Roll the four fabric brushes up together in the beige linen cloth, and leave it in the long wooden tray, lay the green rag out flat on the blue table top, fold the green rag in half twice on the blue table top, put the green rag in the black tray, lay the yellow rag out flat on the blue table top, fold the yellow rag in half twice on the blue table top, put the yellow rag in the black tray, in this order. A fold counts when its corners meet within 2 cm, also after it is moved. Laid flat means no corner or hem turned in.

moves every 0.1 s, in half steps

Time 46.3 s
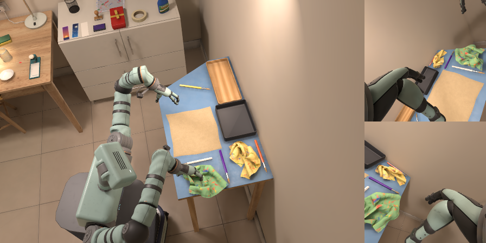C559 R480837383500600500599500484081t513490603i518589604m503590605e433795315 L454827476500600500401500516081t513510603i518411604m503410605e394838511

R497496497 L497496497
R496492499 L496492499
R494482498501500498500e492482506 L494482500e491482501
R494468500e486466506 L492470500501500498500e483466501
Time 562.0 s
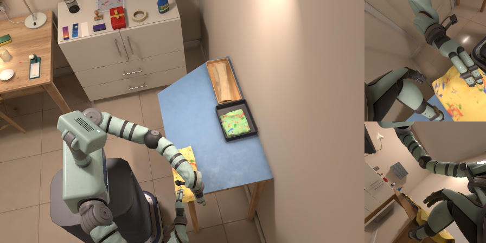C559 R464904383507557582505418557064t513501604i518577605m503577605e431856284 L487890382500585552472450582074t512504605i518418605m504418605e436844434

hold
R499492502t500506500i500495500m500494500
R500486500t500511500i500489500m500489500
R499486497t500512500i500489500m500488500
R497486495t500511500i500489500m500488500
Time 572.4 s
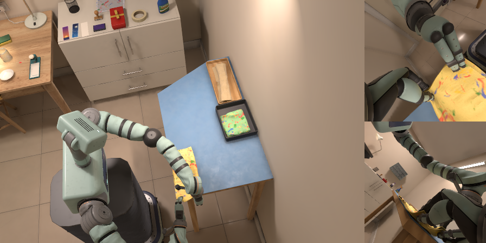C559 R464899378507557582505418557000t512531605i517542605m503541607e431849281 L485899383499582558474444579000t513469606i517458605m504460607e437835432

Re536462520
Re535462521
Re538462526
Re539462531
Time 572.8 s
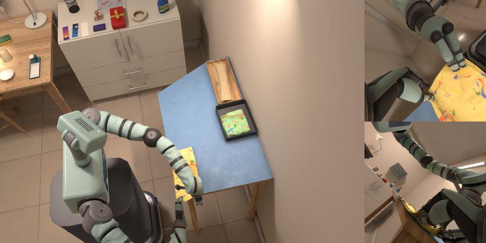C559 R464899378507557582505418557000t512531605i517542605m503541607e438841286 L486899383499582558474444579000t513469606i517458605m504460607e437835432

Re537464535
R499492504496498501500e528466525 L497492503498500499500
R499484504489498501500e513466510 L496482505494502498500
R496476507485500500500 L497470510490502499500
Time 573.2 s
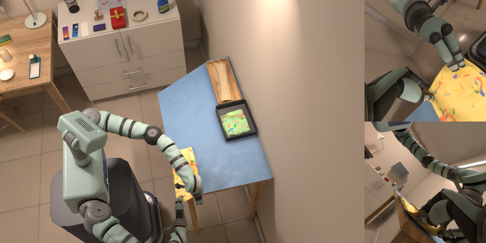C559 R464897379506561579505421561000t512531605i517542605m503541607e444833291 L486897383500583555474447581000t513469606i517458605m504460607e437833434

R495468511482500498500 L494464513486502498500
R495464517478498497500 L492462518484502497500
R495462524477496499500 L494460527482502498500
R494462527477496499500 L494460532482500498500
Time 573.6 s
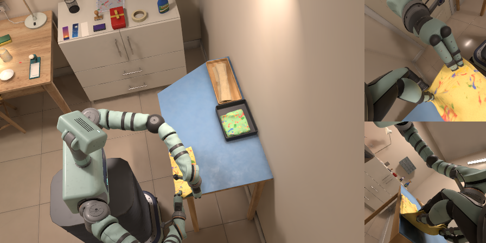C559 R463891382506573568503432573000t512530605i517542605m503541607e443822290 L485889387502590544474458587000t513469606i517458605m504460607e440829447

R495464530478498497500 L493464536482502498500
R492466531478498497500 L491468535483502501500
R492468531476496497500 L491470535483502501500
R492472533476496495500 L492474537483504501500
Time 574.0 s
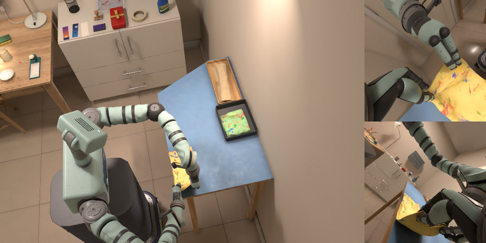C559 R462885388506583556500444583000t512530605i517542605m503541607e444813293 L484884393503594533475469592000t513469606i517458605m504460607e440828462

R491474535478496495500 L492476537483504501500
R491478535478496495500 L492478539483502501500
R493480536476496495500 L491482541481502500500
R491482537477496493500 L491486541481504500500
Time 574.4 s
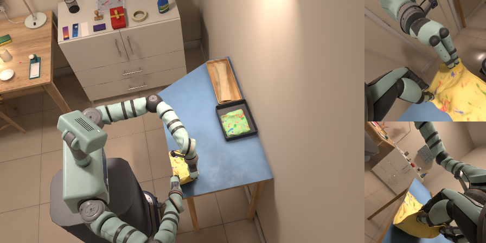C559 R461881394508591541495459591000t512530605i517542605m503541607e447806299 L482880401504598520477482596000t513469606i517458605m504460607e437830476

R490484539479496493500 L491488541483504501500
R490486539479496493500 L491490541483504501500
R490488539477496493500 L491490541483504501500
R490490539477496493500e517474560 L491492543483504501500
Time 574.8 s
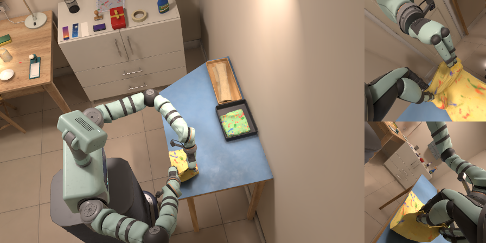C559 R460878402512596525491476597000t512530605i517542605m503541607e451800310 L481878410504600506481495598000t513469606i517458605m504460607e432834488

R490492539479496493500e514472563 L491494543483502501500t501485495e474518544
R487494540479496493500e510464574 L491498541482502498500e472518544
R487494540478498495500 L491500543482500497500e468526542
R489498541478500495500 L490504545484500497500e465532539
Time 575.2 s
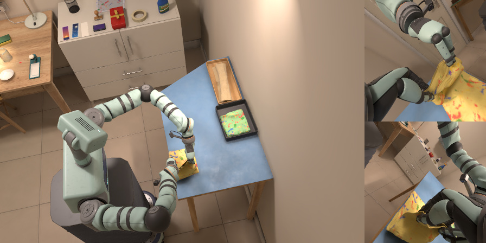C559 R458878411516598509487493599000t512530605i517542605m503542607e453792325 L479878419505600492482508598000t513469606i517458605m504460607e425838499

R488500545476500495500 L491506543482500497500e464532535
R488506545476500497500 L491510541482500498500
R490508545478500497500e498498581 L491512541482500498500
R491510543478500497500e498508573 L492512537482500497500
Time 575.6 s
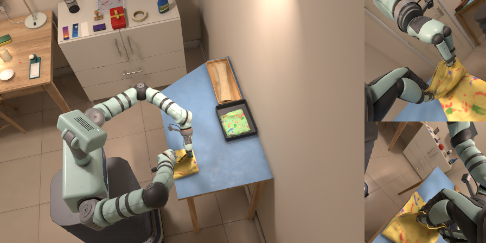C559 R457879420519598491487511599000t512530605i517542605m503542607e451787345 L478880428507597479482522596000t513469606i517458605m504460607e417845506

R491512541478500497500 L492514533484500497500
R489514541478500497500 L492516531484500497500
R489518541478500495500 L493516529482500497500
R491520537480500496500 L494518527484500497500
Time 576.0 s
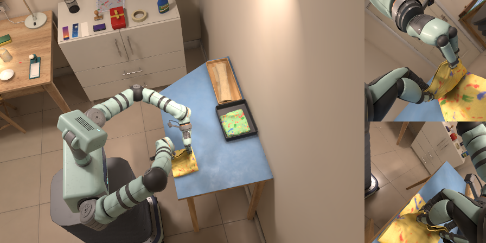C559 R455884431521594472488531594000t512530605i517542605m503541607e449790361 L476884436510593464483537591000t513469606i517459605m504460607e409853511

R492522533480500496500 L495518524486500498500
R494520525484500497500 L495516517488500498500
R495516517488500498500 L496512511490500497500
R497508510 L496506505494500498500
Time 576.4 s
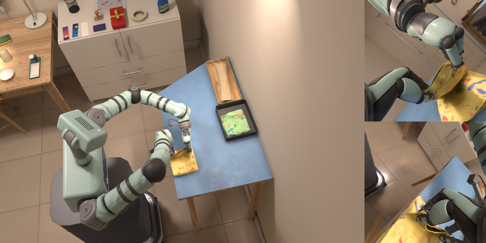C559 R454888436522589461488542590000t512530605i517542605m503541607e447795372 L476888440512589456483545588000t513469606i517459605m504460607e404859511

R497500503498500499500
hold
hold
R499498497
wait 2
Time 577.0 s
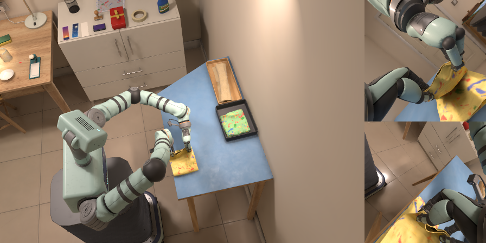C559 R454888436522589461488542590000t512530605i517542605m503541607e447796373 L476888440512589456483545588000t513469606i517459605m504460607e404859511

R499498496 L500496494
hold
hold
hold
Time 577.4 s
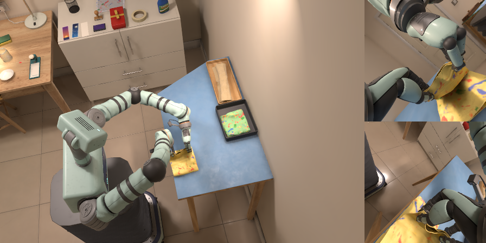C559 R454888436522589461488542590000t512530605i517542605m503541607e447796373 L476888440512589456483545588000t513469606i517459605m504460607e404859511

R496500501498500499500 L497502501498500499500
R494506506496500499500 L496506507496500499500
R493510510494500498500 L493508510494500498500
R492512512492500498500 L492508512492500498500
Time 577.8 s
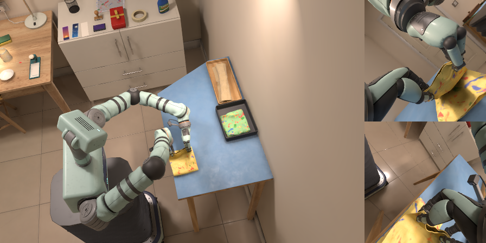C559 R453890437523588458489545589000t512530605i517542605m503541607e446798376 L475890441512588454484548586000t513469606i517459605m504460607e402861511

R492514512492500498500 L493510510490500499500
R491516510492500500500 L493510508490500499500
R493516508492500500500 L493510508492500498500
R494516506492500498500 L494510506492500498500
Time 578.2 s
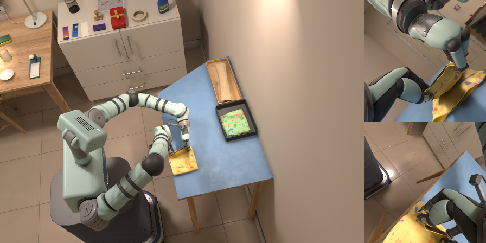C559 R452895440523584452489552585000t512530605i517542605m503541607e444802382 L474893444514584447484555582000t513469606i517459605m504460607e399865511

R492512504492500498500e499530516 L494508505494500498500
R495508503 L495502503496500499500
hold
L499498497
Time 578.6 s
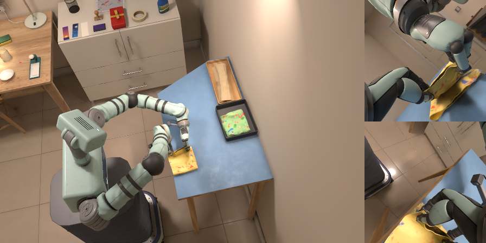C559 R451897441524583449489554583000t512530605i517542605m503541607e444806384 L473894445514582445485557581000t513469606i517459605m504460607e397867510

R499496497
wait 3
Rt502512496i500494497m500496497 Lt501487496i500506498m500504497
Rt501504498i501502500m500504499 Lt500495498i501498500m499496499
Rt501495499i501511500m500512499 Lt500505499i501487502m499486501
Rt501493499i501515500m500512499 Lt500508499i500485501m500488499
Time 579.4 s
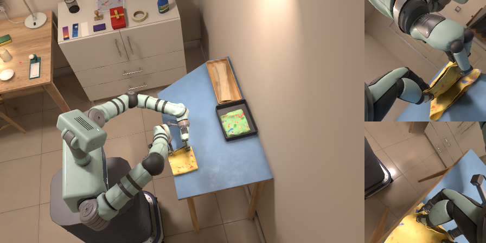C559 R451896441524583449489554584002t512530605i517543606m503545605e444806384 L474894445514582445485557581000t512469605i518457606m503456606e398867510

Rt500491500i500515499m500512500 Lt500510499i500484500m500487499
Rt500495500i500509500m500506500 Lt500506500
Ri500503500 Li500497499m500496500
hold
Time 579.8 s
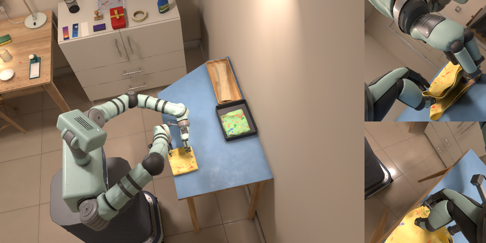C559 R451896441524583449489554584021t513523604i518557605m503556605e444806384 L474894445514582445485557581022t513478605i518443606m503444605e398867510

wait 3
R498498499 L498498499
L497498501
R497496501 L497496503
R496496505 L496496505
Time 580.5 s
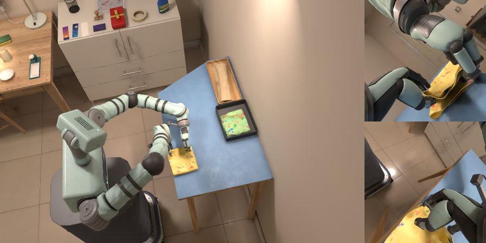C559 R451896442524583449490554584021t513523604i518557605m503556605e444806384 L473894446514582445485557581021t513478605i518444606m503444605e397867510

R495498509e503518503 L495496509
R495496511e505524506 L494496513
R496494513e502522507 L495496515
R496494513e500520508 L495492517
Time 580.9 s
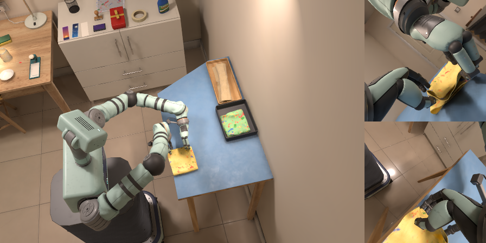C559 R451896445524583449489554583021t513523604i518557605m503556605e444809385 L473894449514582445485557581021t513478605i518444606m503444605e396867512

R496494513e500520508 L495492517e497506497
R496488511500500500500e498516506 L495488515500502500500e497506497
R495482509e501512504 L495484511
R496476507e499502502 L497476510500500500500
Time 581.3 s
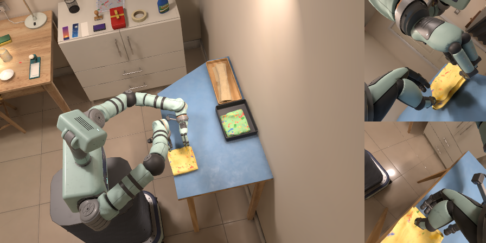C559 R450894448524583449489554583021t513523604i518557605m503556605e444811386 L472892453514582444485557581021t513478605i518444606m503444605e395867512

R498470506e497494501 L498470508
R497466503 L497466503
R496466501 L496466501
R498474499 L498474499
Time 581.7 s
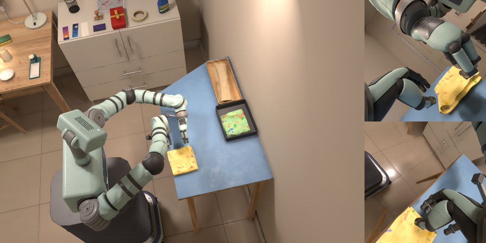C559 R450889449524583449489554583021t513523604i518557605m503556605e443808386 L472886454514582444485557581021t513478605i518444606m503444605e394864515

L499486497
R499494497 L499494497
hold
hold
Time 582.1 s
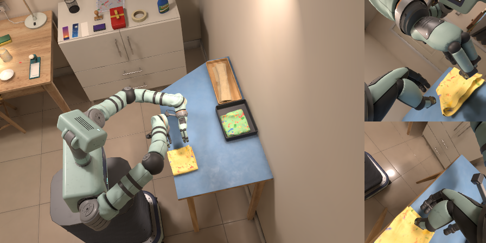C559 R450886449524583449489554583021t513523604i518557605m503556605e443808385 L472884454514582444485557581021t513478605i518444606m503444605e395863515

hold
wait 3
R500488487504502501500 L500492500502494501500t500504500i500495500m500496500
R501480477510504503500 L501488503506486502500t500510500i500490500m500490500
R501474471513504504500 L503486503509482505500t500515500i500485500m500485500
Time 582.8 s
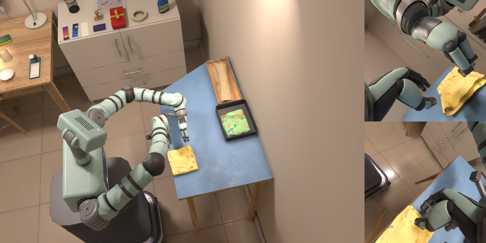C559 R450885447522585452490551585021t513523604i518557605m503556605e445805382 L472883455516583447481556581028t513481605i518440606m503440605e393862516

R503470465517506507500 L506486502508478507500t500518500i500483500m500482500
R506470462518508508500 L506486502511476505500t500519500i500482500m500482500
R506472462519508506500 L506488502513476506500i500487499
R504478461519508506500 L504490501512474508500
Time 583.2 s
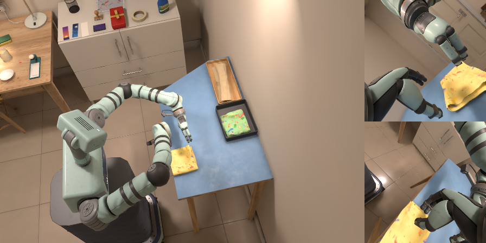C559 R451879440516592463493538592021t513523604i518557605m503556605e451799368 L474881456520588457464547580070t512502605i518419606m503419606e391856520

R504486461518506508500 L504492499512474508500
R506490462518506508500 L503494497514476509500
R506494462519508506500 L504496495514476509500m500499500
R506498462519508506500e512500443 L504498495514476509500e505482504
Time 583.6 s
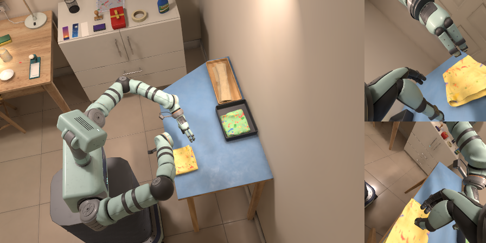C559 R452877433510596475495526597021t513523604i518557605m503556605e455799354 L475881457521593469448538576075t512505605i518417605m503417606e391848523

R506498462519508506500e510504442 L504498493513478510500e518460503
R505496464519508506500 L504498493513478512500
R505496464519506506500 L504498493513478512500
R503498463520506504500 L505500491513478512500
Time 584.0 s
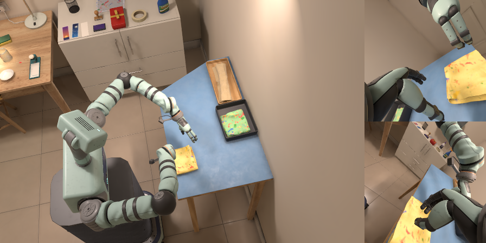C559 R454877425504600491501509600021t513523604i518557605m503556605e457800340 L476882456517597483431524568076t512505605i518417605m503417606e395840523

R503498463520506504500 L504500489512478514500
R503498463520506504500 L504500489512478514500
R503498463520508502500 L504502489512476514500
R503498463520508502500 L504502489510476514500
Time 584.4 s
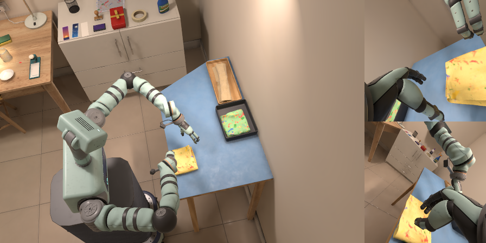C559 R455877418502600507506493600021t513523604i518557605m503556605e457804325 L477883454508600494418509556076t512505605i518417605m503417606e401838520

R503500465520506502500 L504500489510476514500
R503500465521506500500 L503502490510476516500
R503502465520506498500 L501504490507476517500
R504506466520506496500 L500506487507476517500
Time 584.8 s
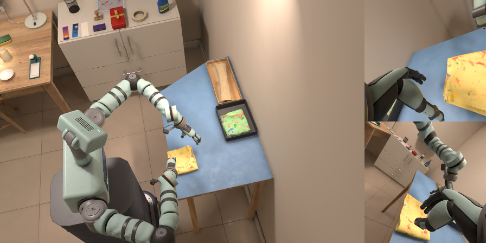C559 R456877412502598520511480597021t513523604i518557605m503556605e455813310 L478884453498600501409497542076t512505605i518417605m503417606e408836516

R504508466520508496500 L500508487508476515500
R504512466521508498500 L500508485506476514500
R504514468521506498500 L500510485503476516500
R504518468520506496500 L498514485503476516500
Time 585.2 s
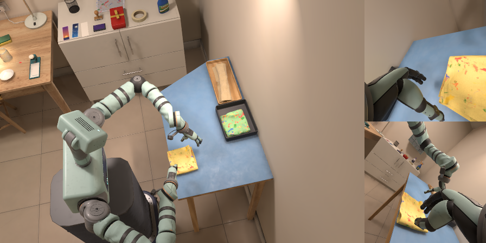C559 R458880404506593537516462591021t513523604i518557605m503556605e449826297 L478887450483598504404483522076t512505605i518417605m503417606e415835510

R503520470520508496500 L498518487503478516500
R505518472518508495500 L498520487502480513500
R504516474516506497500 L495524488501482511500
R502514480513504498500 L495528490501488509500
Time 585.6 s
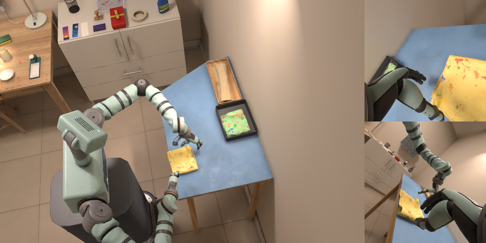C559 R459885398511586549519450584021t513523604i518557605m503556605e440839287 L478892447472596502404472506076t512505605i518417605m503417606e420835505

R502510486509504497500 L494530494500492506500
R500504492505502497500 L497518497
L498504499500498500500
hold
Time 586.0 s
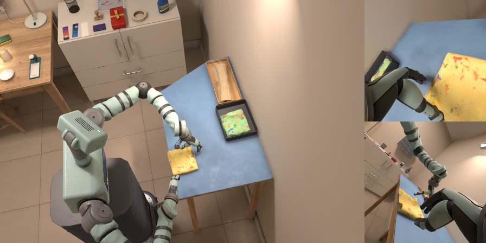C559 R460886396513584553519446582021t513523604i518557605m503556605e436843284 L477897446469595501405469502076t512505605i518417605m503417606e421837504

hold
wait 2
R497498503 L497496503
hold
hold
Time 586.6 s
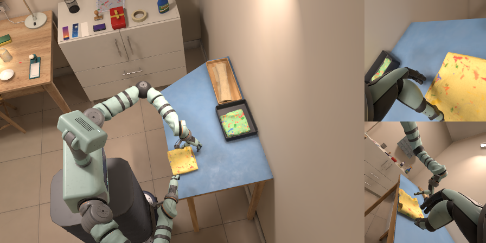C559 R460886396513584553520446582021t513523604i518557605m503556605e436844285 L477896446469595501405469502076t512505605i518417605m503417606e421837504

R499496502 L497498501
hold
hold
L492500500
